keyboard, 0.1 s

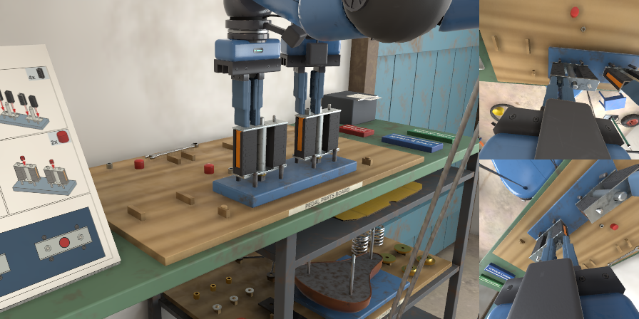R 124 167 860, 0 100 0, -98 0 -18, 18. L 13 167 758, 0 100 0, 80 0 60, 11. Base. Camera 311, 0 30 95, 100 -1 0

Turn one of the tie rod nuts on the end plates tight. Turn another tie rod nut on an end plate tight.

R> x12 L> x5
